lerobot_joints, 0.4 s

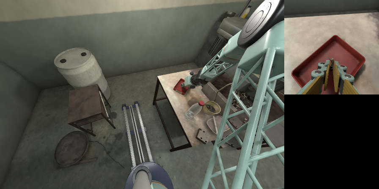R joints -52 59 94 94 11 66, 592 809 48, 14 47 -87, 96 -28 0, 10. Torso joints 143. Base. Camera -2 280 840, 14 55 -83, 97 -24 0
{"j1.pos": -51.6, "j2.pos": 59.2, "j3.pos": 94.4, "j4.pos": 94.3, "j5.pos": 10.6, "j6.pos": 65.8, "grip.pos": 6, "t1.pos": 142.6, "forward.pos": 0.0, "left.pos": 0.0, "turn_left.pos": 0.0}

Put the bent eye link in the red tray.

{"j1.pos": -51.6, "j2.pos": 59.1, "j3.pos": 94.5, "j4.pos": 94.8, "j5.pos": 10.5, "j6.pos": 65.4, "grip.pos": 15, "t1.pos": 142.7, "forward.pos": 0.0, "left.pos": 0.0, "turn_left.pos": 0.0}
